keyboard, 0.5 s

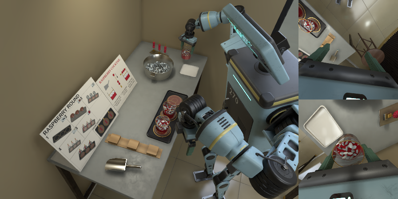R 300 997 1433, 0 100 -1, -73 1 68, 81. L 153 782 496, 0 100 0, 20 0 -98, 110. Base. Camera 1970, 1 74 68, 100 -1 0

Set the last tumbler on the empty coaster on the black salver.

R> a20 r24 s115 e11 x10
